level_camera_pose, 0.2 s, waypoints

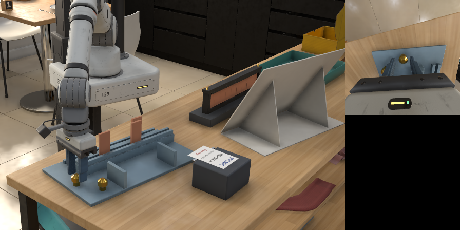R -219 686 1169, -1 100 0, -69 -1 72, 40. Base. Camera 732, 2 40 92, 100 -4 0
R445671542499600500431499572040 B500500500

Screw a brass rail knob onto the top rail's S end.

R445675542499600500431499572040
